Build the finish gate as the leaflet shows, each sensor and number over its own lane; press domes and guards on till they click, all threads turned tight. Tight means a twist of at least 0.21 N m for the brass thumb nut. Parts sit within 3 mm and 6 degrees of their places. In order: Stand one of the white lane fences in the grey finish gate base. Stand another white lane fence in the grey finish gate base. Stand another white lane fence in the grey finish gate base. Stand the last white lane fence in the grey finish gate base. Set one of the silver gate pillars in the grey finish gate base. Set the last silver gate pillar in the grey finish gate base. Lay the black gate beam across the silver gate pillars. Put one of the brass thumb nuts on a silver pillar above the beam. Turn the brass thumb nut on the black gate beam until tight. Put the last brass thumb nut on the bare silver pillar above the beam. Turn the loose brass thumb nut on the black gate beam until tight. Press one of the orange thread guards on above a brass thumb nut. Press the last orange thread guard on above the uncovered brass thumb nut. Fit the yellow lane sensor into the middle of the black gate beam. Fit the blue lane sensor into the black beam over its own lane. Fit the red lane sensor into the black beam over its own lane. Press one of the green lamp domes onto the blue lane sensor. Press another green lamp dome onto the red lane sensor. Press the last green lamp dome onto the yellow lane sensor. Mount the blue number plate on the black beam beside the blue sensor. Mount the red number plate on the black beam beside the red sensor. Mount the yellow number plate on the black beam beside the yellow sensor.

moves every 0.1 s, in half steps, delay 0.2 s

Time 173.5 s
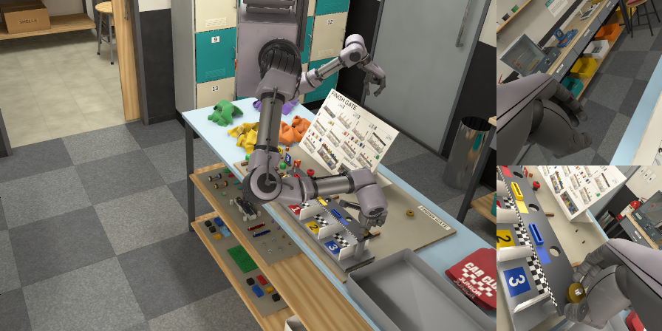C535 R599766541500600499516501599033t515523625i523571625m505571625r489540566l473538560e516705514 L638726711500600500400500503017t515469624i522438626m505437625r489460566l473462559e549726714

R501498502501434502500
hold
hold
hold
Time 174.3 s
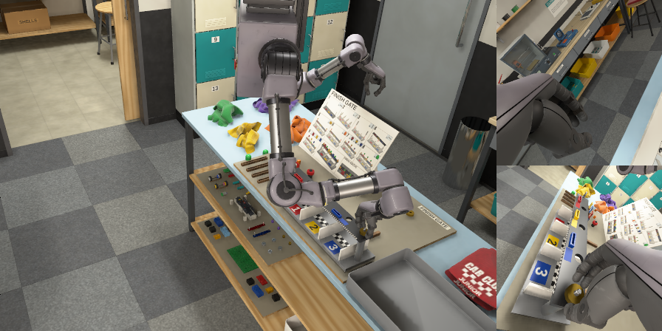C535 R599765541500600500477500597029t515525625i523570625m505569625r489540566l473538560e528714523 L638726712500600500400500503017t515469624i522438626m505437625r489460566l473462559e548726714

R500500500500544500500t500504499i500499500m500499499
R498500501498582501500t501516495i500495498m500494497r500501498l500500498
R497500500500602500500t503527491i499490497m500489495r500500497
R500500503500608497500t504529489i499487496m500485494r500500497l500500497
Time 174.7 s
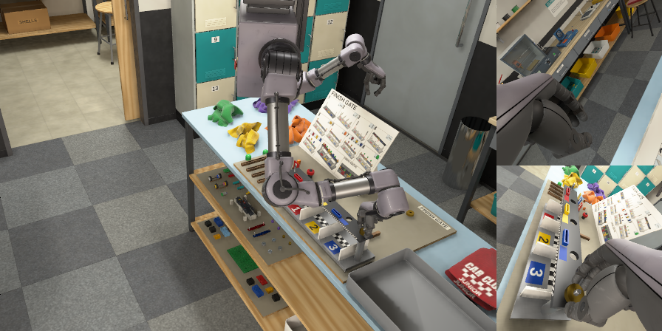C535 R599766541498600499518501598022t514529624i522566624m505566625r489540565l473538558e521709517 L638726711500600500400500503017t515469624i522438626m505437625r489460566l473462559e548726714

R500500503500610497500t504530488i499486496m500484493r500500497
R501500504500610497500m500483493r500500497l500500498
R503498503500610497500t504528489i499487496m500484494r500500497l500500498
R503498503499612496500t503525491i499489497m500486495r500500497l500500498
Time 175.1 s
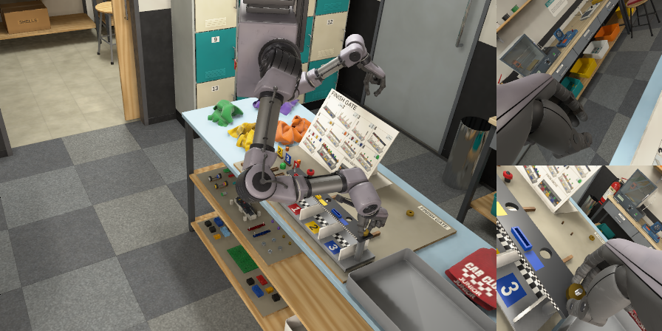C535 R599766541498600500583502555020t515530624i522564624m505565625r489540561l473538556e503702514 L638726711500600500400500503017t515469624i522438626m505437625r489460566l473462559e548726714

R501498502497612497500t503522492i499491497m500489496r500501497l500500498
R503498500499610498500t502519494i499493498m500491496l500501498
R503500500497610500500t502515496i500495499m500492497r500501498l500501498
R503500500497612500500t502513497i500496499m500493498r500501498l500501498
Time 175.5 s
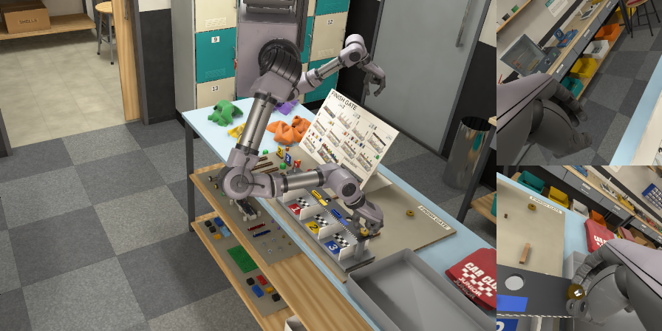C535 R599766542499600501598501478021t515529624i522565625m505565625r488541558l473538553e494719542 L638726712500600500400500503017t515469624i522438626m505437625r489460566l473462559e548726714

R503498500497612500500t501512497r500501499
R502498499496610501500t502511497i500496499r500502499l500501499
R502500499497608503500i500497499
R503500500497612503500t501510497m500494497l500501499
